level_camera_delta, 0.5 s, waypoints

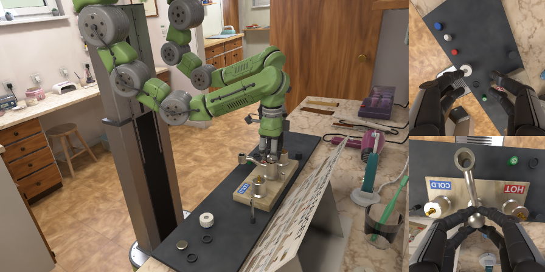R 175 471 774, -1 100 0, 50 0 87, 2, tips 19 -9 145, 18 8 146, -18 7 146, -18 -8 145. L 229 452 1006, 0 100 0, 42 0 -91, 46, tips 19 31 147, 18 -31 147, -18 -31 147, -18 31 147. Base. Camera 593, -4 43 90, 99 10 0

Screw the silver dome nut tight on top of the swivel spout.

R499497500499630500498t499508496i500486493m500486493r500513494 L499500500500500500501t500501500i500499499m500499499r500500500 B500500500
